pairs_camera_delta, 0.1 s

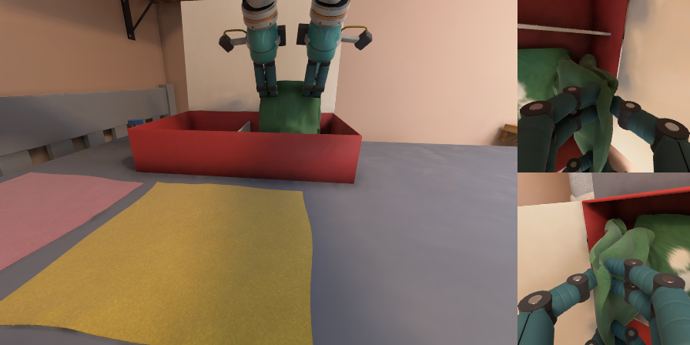R 119 -190 512, 3 47 88, -15 87 -47, 2, tips 0 -11 144, 12 8 144, -12 9 144. L 24 -196 526, 14 47 87, 6 -88 47, 4, tips 0 11 144, 12 -10 144, -12 -10 145. Base. Head 8 22. Camera 966, 0 -93 -37

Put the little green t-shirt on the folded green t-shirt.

R: position x=-1 y=+6 z=-7 rotation rx=-0.5 ry=+0.0 rz=+0.0 grip=-2 thumb thumb_x=+0 thumb_y=+19 thumb_z=-10 index index_x=+0 index_y=-12 index_z=-5 middle middle_x=+0 middle_y=-13 middle_z=-6 | L: position x=-1 y=+5 z=-8 rotation rx=-0.5 ry=+0.0 rz=+0.0 grip=-4 thumb thumb_x=+0 thumb_y=-19 thumb_z=-10 index index_x=+0 index_y=+12 index_z=-6 middle middle_x=+0 middle_y=+14 middle_z=-6 | base forward=+0 left=+0 turn_left=+0.0
